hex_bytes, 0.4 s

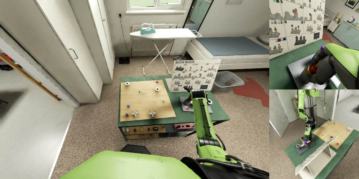R 459 648 389, -6 99 11, 88 0 47, 16, tips 15 25 124, 15 68 126, 7 44 70, -10 42 62. Base. Camera 734, 0 80 60, 100 0 0

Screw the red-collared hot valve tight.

800800800800800800E2A7208578038D87B3802800800800800800800800800800
